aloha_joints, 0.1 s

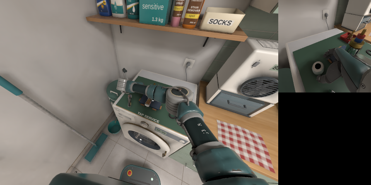R joints 76 -9 -100 59 -144 90 -24, 657 138 61, 50 20 -84, 37 -93 -1, 69, tips 15 5 124, 24 89 126, 6 89 126, -10 40 66, -21 39 59. Torso joints 743. Base. Head 12 48. Camera 132 16 602, 65 13 -75, 20 -98 0
[1.324, -0.151, -1.750, 1.036, -2.522, 1.566, -0.417, 0.72, 0.015, 0.005, 0.124, 0.024, 0.089, 0.126, 0.006, 0.089, 0.126, -0.010, 0.040, 0.066, -0.021, 0.039, 0.059, 0.743, 0.000, 0.000, 0.000, 0.202, 0.841]

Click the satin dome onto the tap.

[1.322, -0.153, -1.751, 1.028, -2.522, 1.562, -0.417, 0.73, 0.015, 0.005, 0.124, 0.024, 0.089, 0.126, 0.006, 0.089, 0.126, -0.010, 0.040, 0.066, -0.021, 0.039, 0.059, 0.743, 0.000, 0.000, 0.000, 0.202, 0.841]
